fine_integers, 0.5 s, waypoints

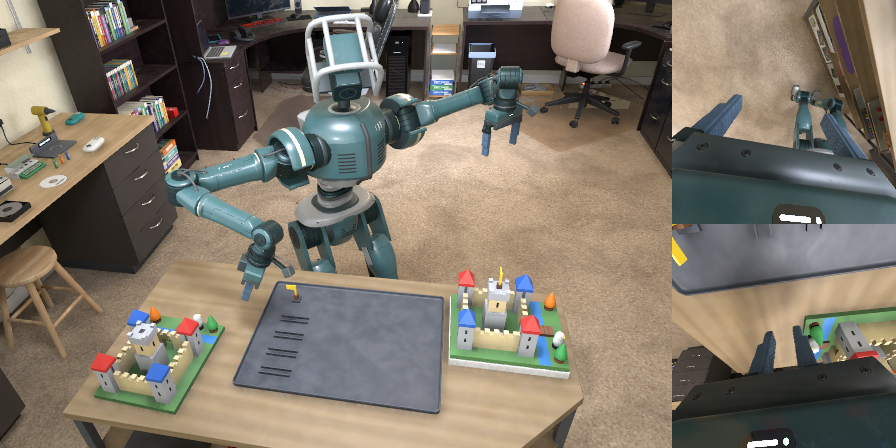R 262 -491 102, -24 -32 -92, 79 -61 0, 25. L 358 342 315, 0 0 -100, 0 -100 0, 110. Base. Camera 1262 -794 1006, -71 42 -57, 54 84 -5
26180,-49060,10160,26117,12772,-5433,2549,35788,34187,31497,-31366,-74,-42,11000,0,0,0

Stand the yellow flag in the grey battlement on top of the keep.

27267,-35613,8414,27713,11597,-3765,2549,35804,34173,31516,-31370,-74,-43,11000,-14,12,0
